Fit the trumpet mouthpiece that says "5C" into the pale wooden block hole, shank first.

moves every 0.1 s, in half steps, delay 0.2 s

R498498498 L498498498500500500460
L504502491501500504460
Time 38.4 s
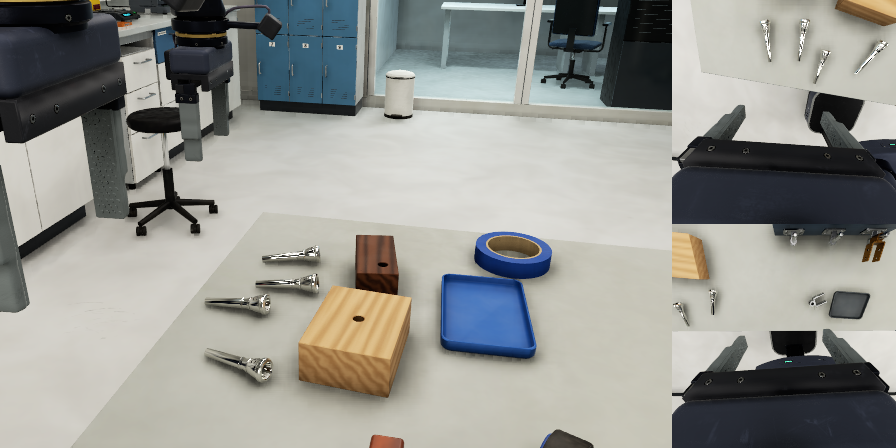C524 R460543332500600500489500401110e397482285 L457560448500600500489500401110e390482412

L512510479502502508460
L525522462503506514500
L534532450506506519500
L542546438505508523460
L545558435505508523460
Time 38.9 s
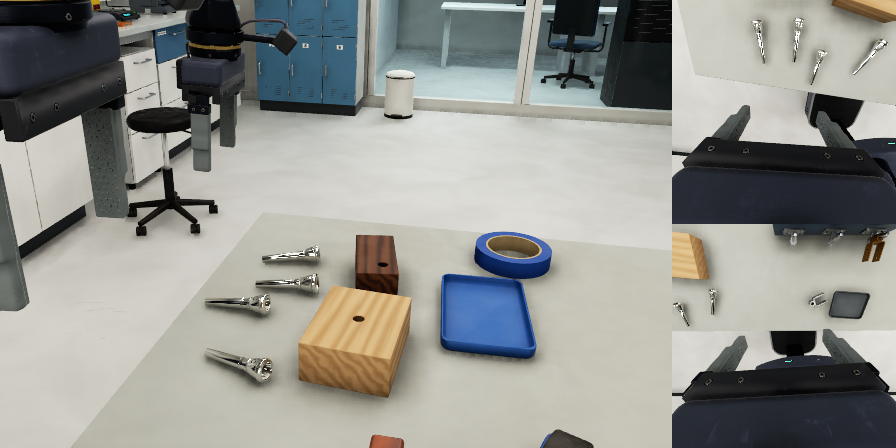C524 R460542332500600500489500401110e397482285 L462565441490600502486501401082e398485412

L542566438505508523467
L537574437506508525500
L529576445503508524500
L519572457502506520500
L508562472503504514500
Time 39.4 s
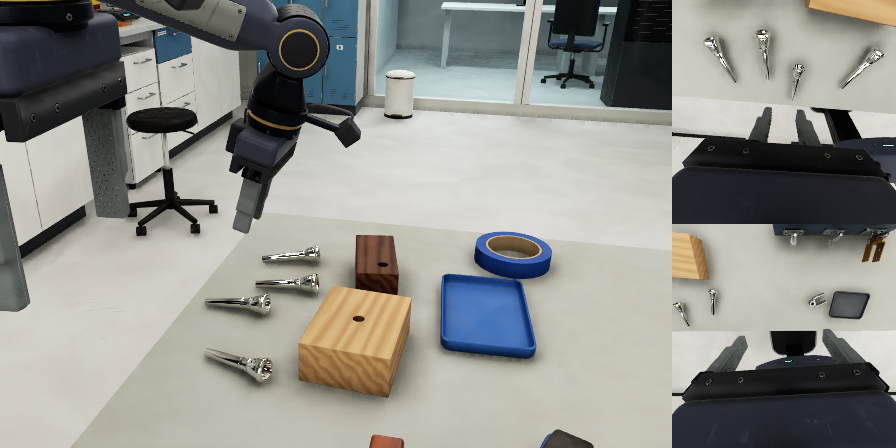C524 R460543332500600500489500401110e397482285 L473584425468594508479501402034e421497408

L500552482502502508500
L494540489501502504500
L491528496
L493516497
L496504499500500500500
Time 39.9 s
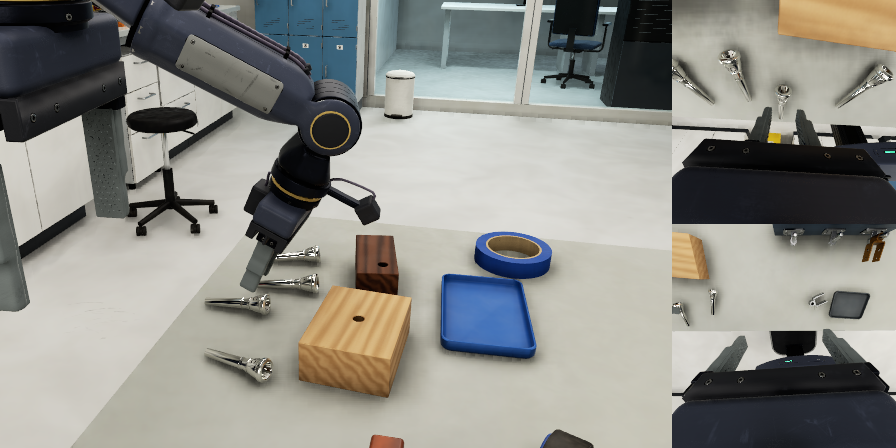C524 R460543332500600500489500401110e397482285 L474597421461591510476500403034e429504406

hold
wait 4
L497496497
hold
hold
hold
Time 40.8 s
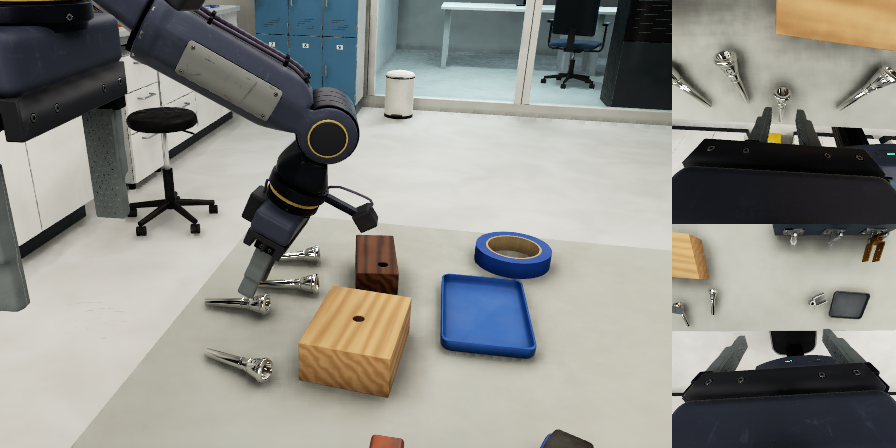C524 R460543332500600500489500401110e397482285 L474597421461591510476500403034e429504406

L489514504
L482530510498498502500
L481534508
L486528503500500500500
L488520501
L492510500
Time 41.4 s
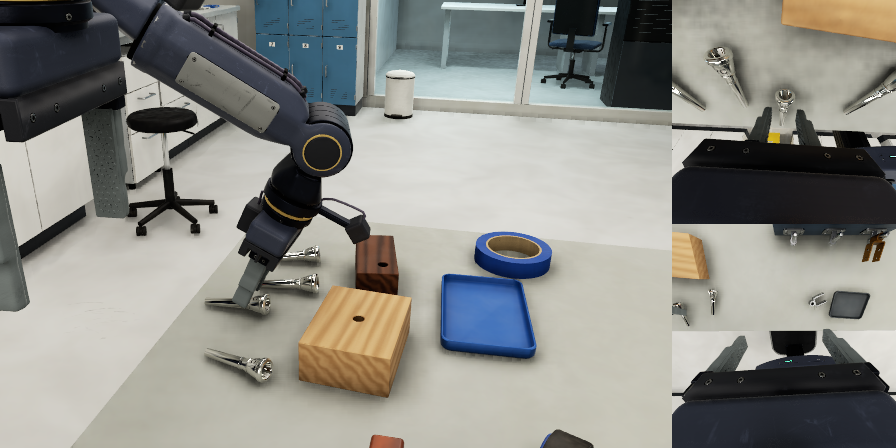C524 R460543332500600500489500401110e397482285 L471603422460591509477499403034e430506407

L496504499
hold
L498498498500500500478
hold
hold
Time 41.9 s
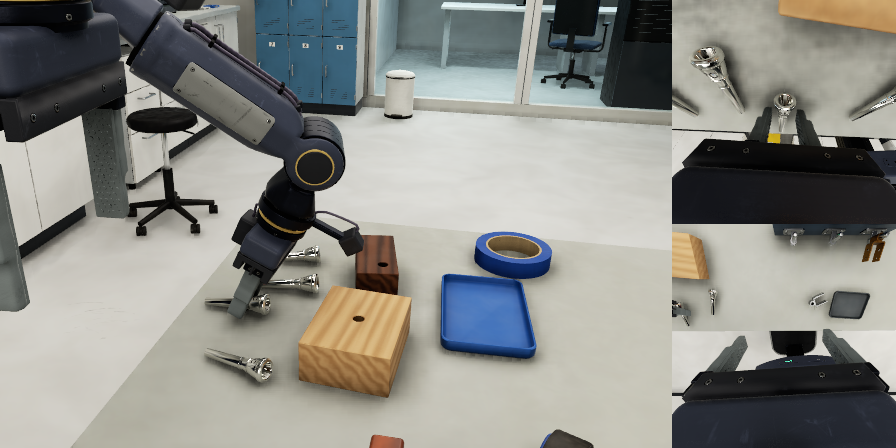C524 R460543332500600500489500401110e397482285 L470606423460591509477500403034e430506407

hold
hold
hold
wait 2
L498480498
L500458498499500496500
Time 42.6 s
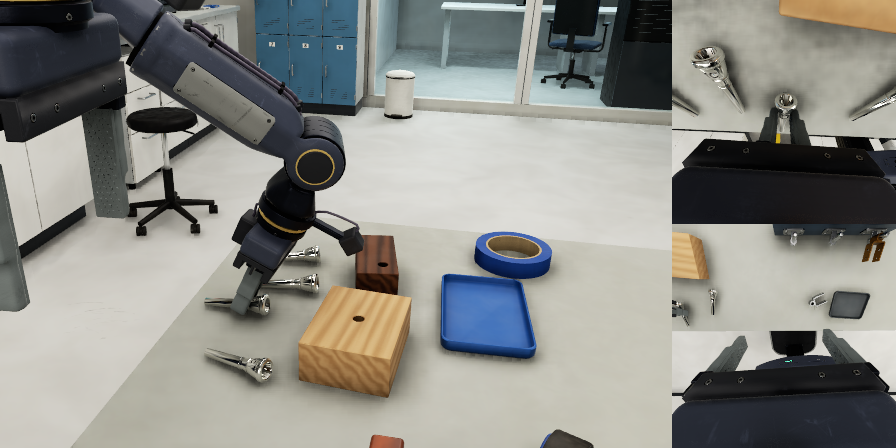C524 R460543332500600500489500401110e397482285 L470606423460591509477500403016e430506407

L503438495499498484500
L509428492496496472500
L516428490495496460500
L524432487494494454500
L527444482494494452500
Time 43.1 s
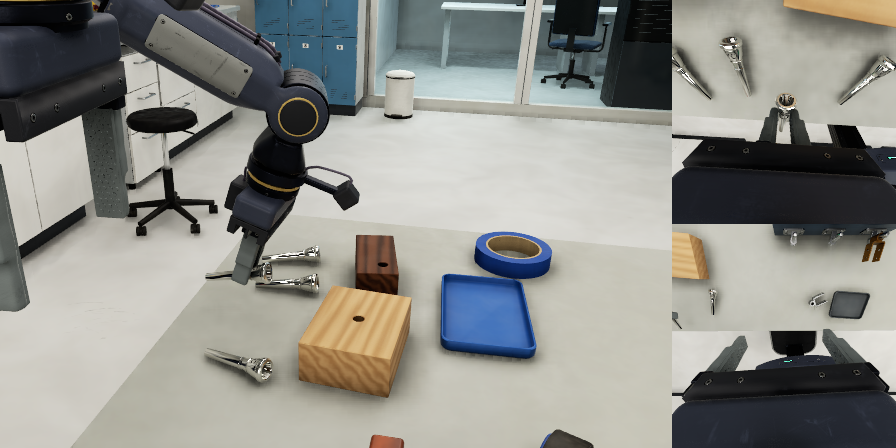C524 R460543332500600500489500401110e397482285 L472591422478597506479502402016e418494408

L532450479493494450500
L535456474493494450500
L539462473493494450500
L543468470494494452500
L546472467493494450500
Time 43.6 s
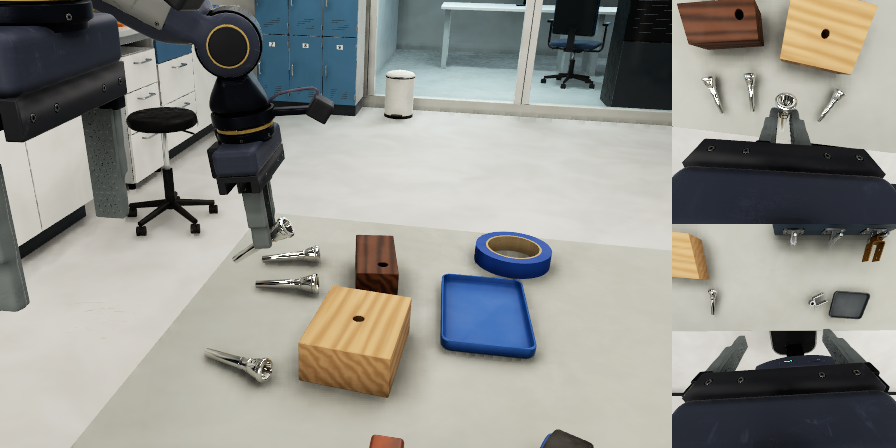C524 R460542332500600500489500401110e397482285 L481579416522598501486504401016e400484409

L548480465493496450500
L550484465493494450500
L553490462493494450500
L556496457494494452500
L551504460495496456500
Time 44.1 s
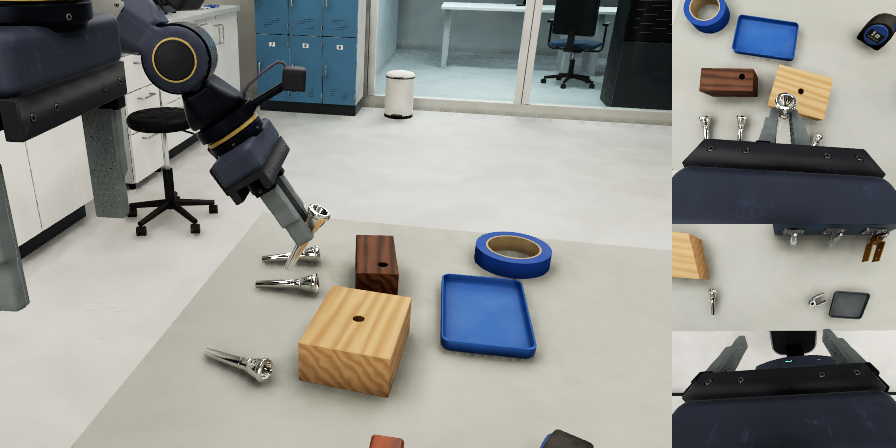C524 R460542332500600500489500401110e397482285 L495574407563578498493503400016e395482408

L545508464495496460500
L535514474495496468500
L524516480497498476500
L514518489499498484500
L505516493500498490500
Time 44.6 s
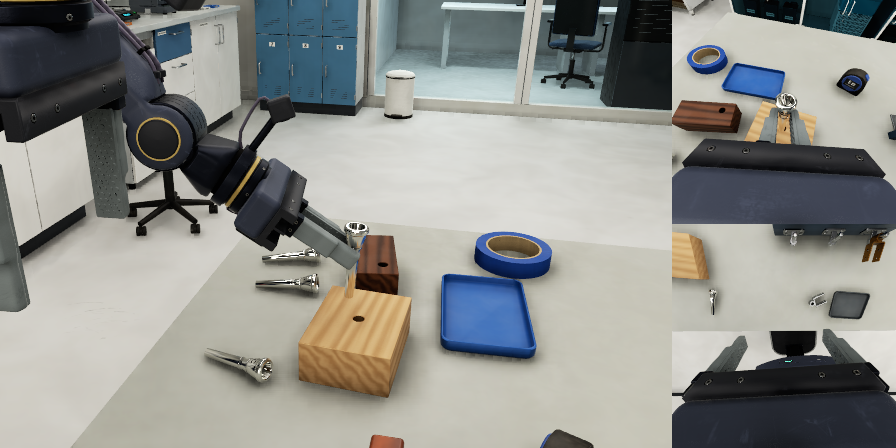C524 R460543332500600500489500401110e397482285 L507578399585552498497500400016e407485404

L501508496
hold
L498498498
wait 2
L496498501498500500500
L497502503
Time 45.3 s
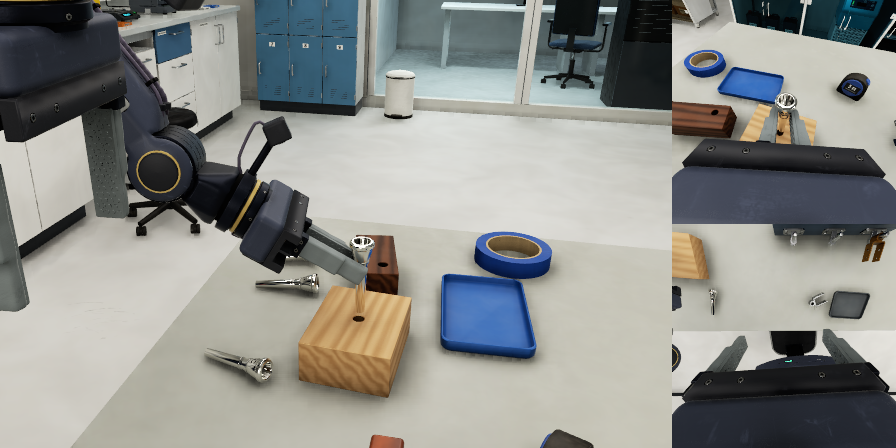C524 R460543332500600500489500401110e397482285 L508580399587550498498500400016e410487403

L497506503498500500500
L498508498
L498508498
L498510498
L498510498
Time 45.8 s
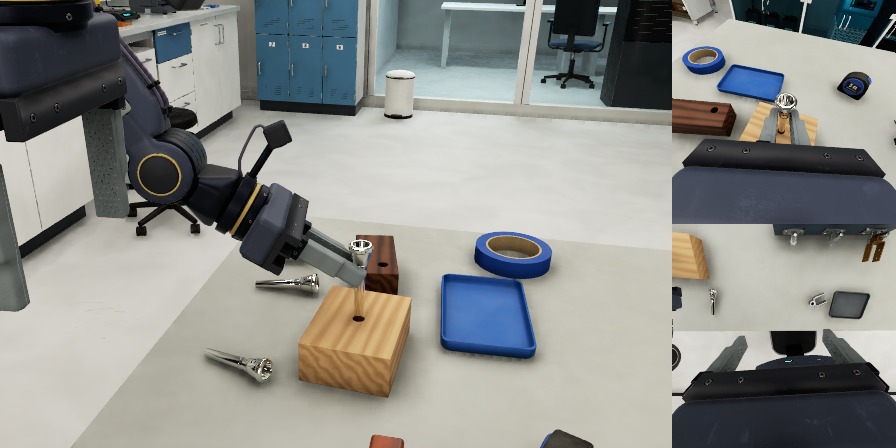C524 R460543332500600500489500401110e397482285 L507582399586551498498499400016e411488405

L498510498
L498510498
L498510498
L498508498
L498508498
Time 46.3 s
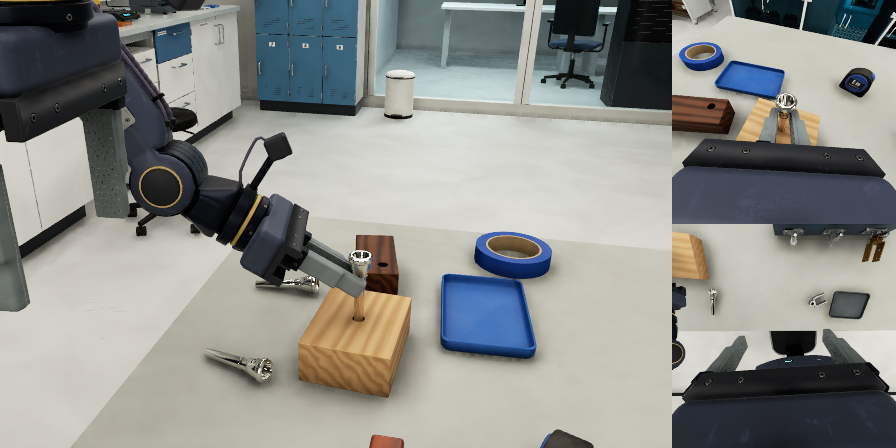C524 R460543332500600500489500401110e397482285 L507585399586551498498499400016e414490405

L498510498
L498510498
L498508498
L498508498
L498510498
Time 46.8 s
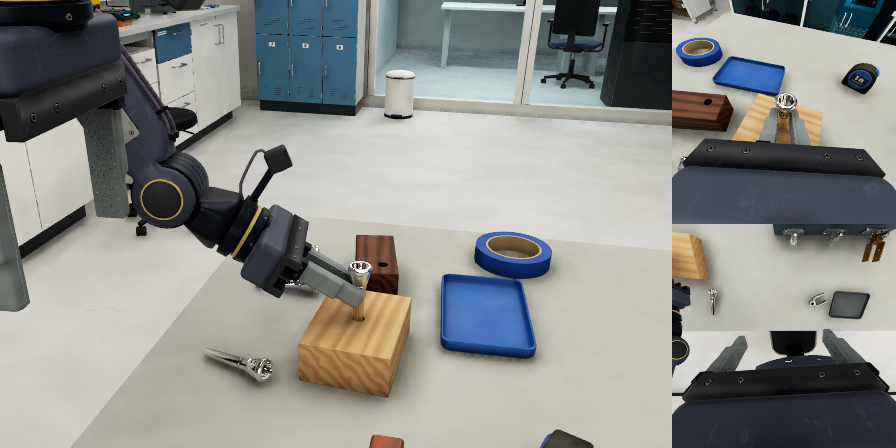C524 R460543332500600500489500401110e397482285 L507588399586551498498499400016e416492405

L498510498
L498508498
L498508498
L498506498
L498504498
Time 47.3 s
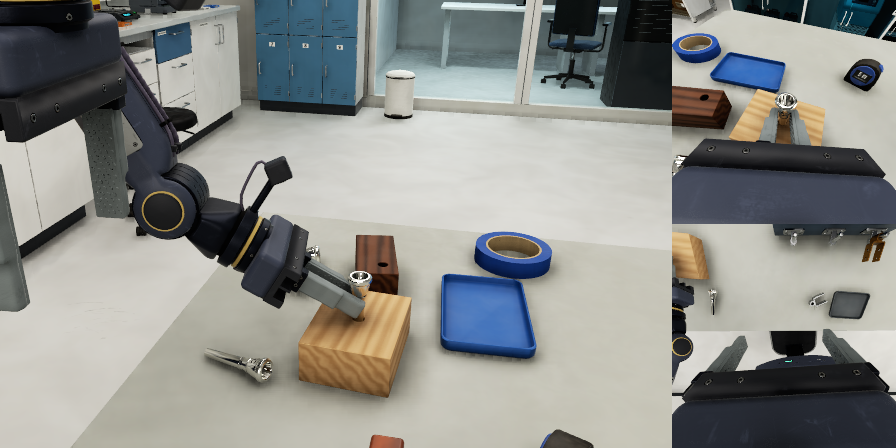C524 R460543332500600500489500401110e397482285 L507591399586550498498499400016e418493405

L498502498
L498502498
L498502498
L498502498
L498498498
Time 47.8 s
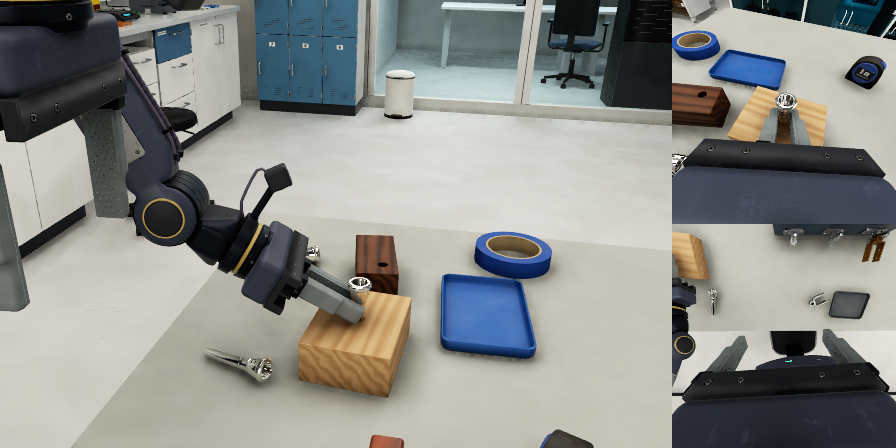C524 R460542332500600500489500401110e397482285 L507593399586550498498499400016e419494405

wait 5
L498498498500500500530
hold
hold
hold
hold
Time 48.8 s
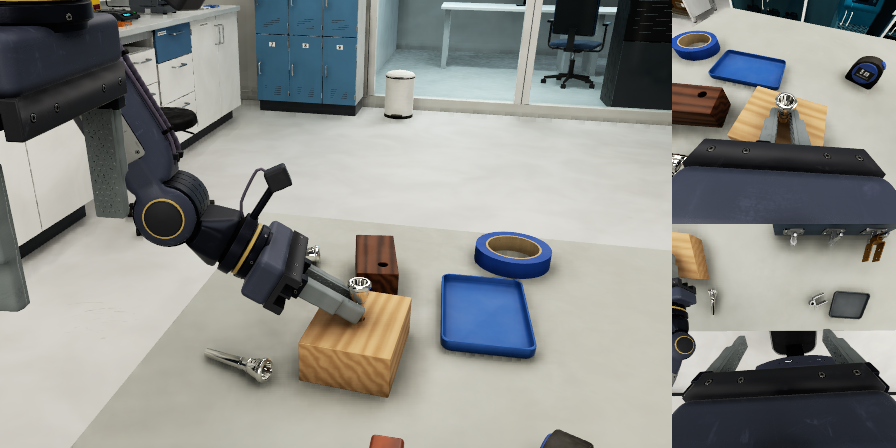C524 R460543332500600500489500401110e397482285 L507593399586550498498499400016e419494405

hold
hold
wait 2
L494492499
L485486499
L473476498
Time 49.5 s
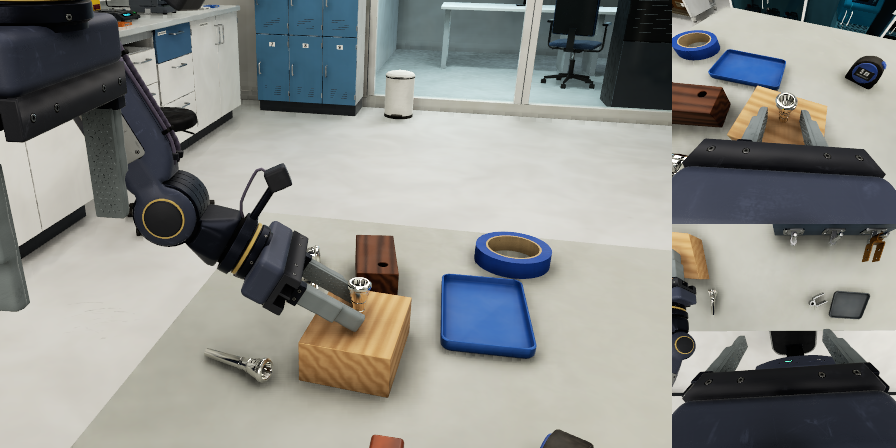C524 R460543332500600500489500401110e397482285 L507593399586550498498499400046e419494405

L465466497
L459450501
L455442501
L455434500
L459432499
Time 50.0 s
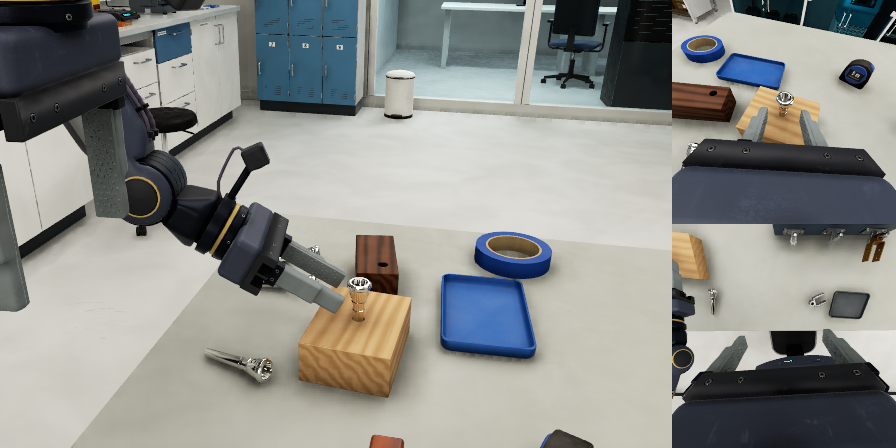C524 R460543332500600500489500401110e397482285 L499584400586550498498499400046e406486406

L467440499
L473450500
L481464498
L487474499
L493484497
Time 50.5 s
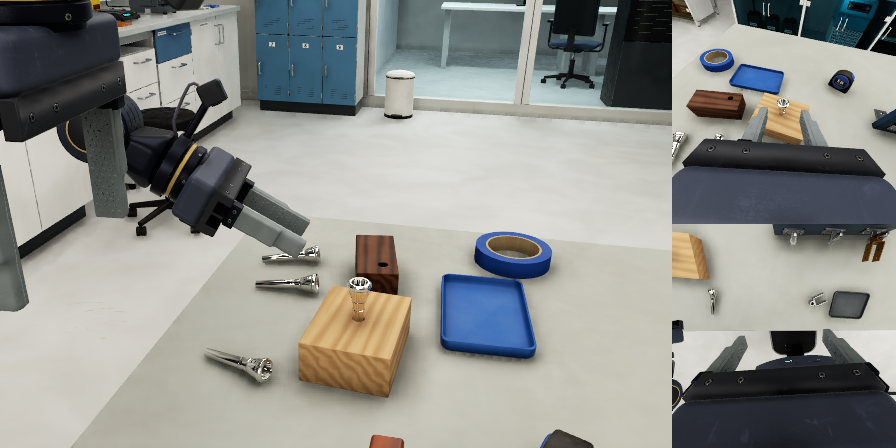C524 R460543332500600500489500401110e397482285 L490569400586550498498498400046e388479406

hold
hold
hold
hold
hold
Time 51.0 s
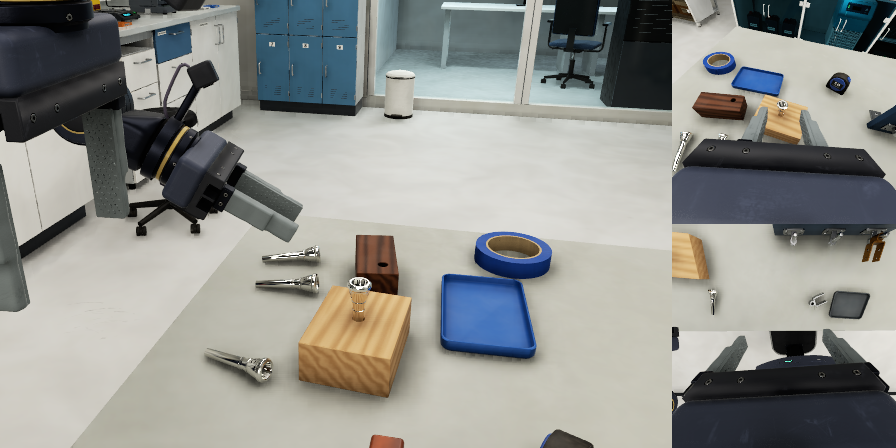C524 R460543332500600500489500401110e397482285 L489566400586551498498498400046e386479406

hold
hold
hold
hold
hold
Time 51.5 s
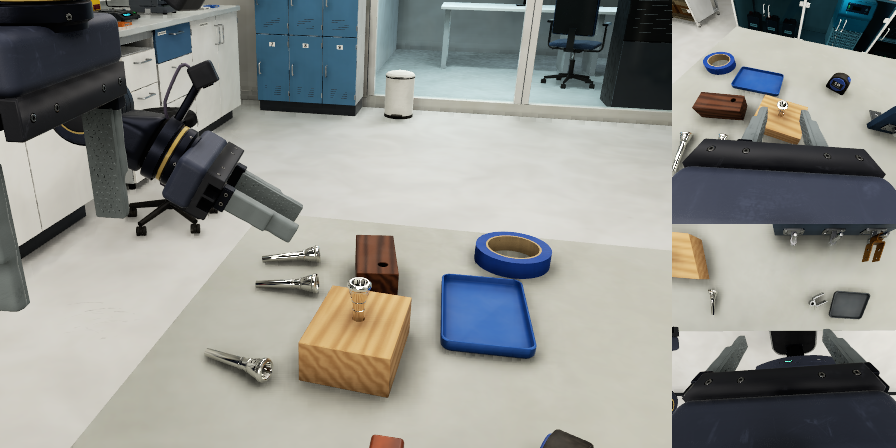C524 R460543332500600500489500401110e397482285 L489566400586550498498498400046e386479406

done
